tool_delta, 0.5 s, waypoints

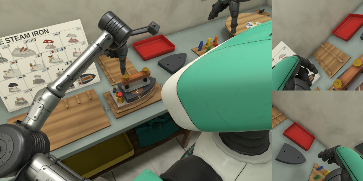R 319 352 651, 0 100 0, -45 0 89, 96, tips 15 -12 123, 21 106 124, 4 106 125, -13 107 122, -28 104 102. L -63 413 503, 0 100 3, 24 3 -97, 48, tips 15 -3 125, 15 -89 126, 6 -44 74, -10 -40 66, -21 -39 60. Base. Camera 655, -1 75 67, 100 2 0

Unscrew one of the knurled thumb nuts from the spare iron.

R500500500 L506489521502500514486t500487500i501516499m500500499r500499499l500500499 B500500501
